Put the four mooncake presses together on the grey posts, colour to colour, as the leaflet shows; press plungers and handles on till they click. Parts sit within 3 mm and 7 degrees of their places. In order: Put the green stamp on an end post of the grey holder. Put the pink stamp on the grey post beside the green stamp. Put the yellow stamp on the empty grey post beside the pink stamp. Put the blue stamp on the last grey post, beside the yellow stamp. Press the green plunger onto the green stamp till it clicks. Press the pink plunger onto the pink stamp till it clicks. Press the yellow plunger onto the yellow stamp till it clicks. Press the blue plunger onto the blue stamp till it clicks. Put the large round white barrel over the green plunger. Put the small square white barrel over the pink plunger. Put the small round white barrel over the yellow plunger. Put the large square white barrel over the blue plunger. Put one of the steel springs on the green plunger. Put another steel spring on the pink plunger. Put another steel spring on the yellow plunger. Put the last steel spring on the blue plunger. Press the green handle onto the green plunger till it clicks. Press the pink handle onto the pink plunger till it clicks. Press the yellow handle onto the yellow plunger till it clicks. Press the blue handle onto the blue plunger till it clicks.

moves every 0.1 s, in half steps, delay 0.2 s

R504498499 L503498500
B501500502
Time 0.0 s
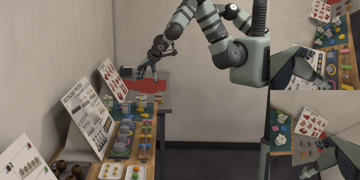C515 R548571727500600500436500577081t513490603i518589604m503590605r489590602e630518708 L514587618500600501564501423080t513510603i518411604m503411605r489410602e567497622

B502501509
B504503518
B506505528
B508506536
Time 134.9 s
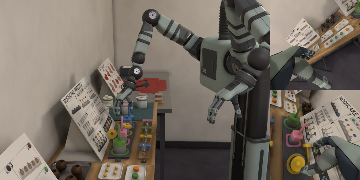C515 R485629623508599490424499435064t512501605i520578605m505578605r492534555e521523677 L567587490499600500597500524080t513510603i518411604m503411605r489410602e586497539

R501502502503462503500
R501502502503464503500
R501504502503464503500
R503504500503462503500
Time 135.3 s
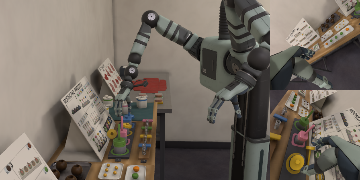C515 R485629623507600494444499417064t512501605i520578605m505578605r492534555e520525678 L567587490499600500597500524080t513510603i518411604m503411605r489410602e586497539

R503504500501462504500
R503506500501462504500
R503508503501462504500
R501508502501464504500
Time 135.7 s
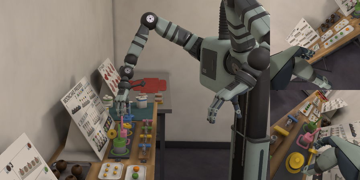C515 R485631623506600498469499405064t512501605i520578605m505578605r492534555e518527677 L567587490499600500597500524080t513510603i518411604m503411605r489410602e586497539

R501508502501464504500
R503510500501464504500
R501514502499466506500
R503518503500470503500
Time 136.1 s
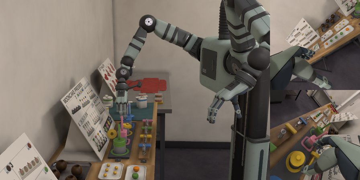C515 R485633623503600500495500400064t512501605i520578605m505578605r492534555e516530675 L567587490499600500597500524080t513510603i518411604m503411605r489410602e586497539

R503518503500474503500
R503516503500480503500
R503512500498486501500
R503506500
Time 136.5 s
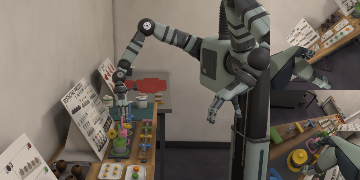C515 R485637623500600500514500401064t512501605i520578605m505578605r492534555e514534672 L567587490499600500597500524080t513510603i518411604m503411605r489410602e586497539

R501502502500498500500
hold
hold
R508508504
R515518506
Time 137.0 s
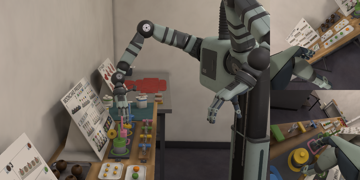C515 R485638623500600500517500401064t512501605i520578605m505578605r492534555e514536672 L567587490499600500597500524080t513510603i518411604m503411605r489410602e586497539

R518524506500500503500
R515520506
R509518505
R504516505
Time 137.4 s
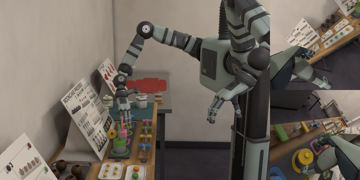C515 R487642624499600500517500401064t512501605i520578605m505578605r492534555e513537671 L567587490499600500597500524080t513510603i518411604m503411605r489410602e586497539

R503514503
R501510502
R501506502
hold
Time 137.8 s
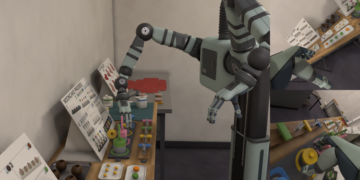C515 R488645624499600500517500401064t512501605i520578605m505578605r492534555e512540671 L567587490499600500597500524080t513510603i518411604m503411605r489410602e586497539

hold
Rt501501500i500498500m500498500
Rt501505500i500494500m500495500
Rm500495500
Rt500505500i500494500m500495500
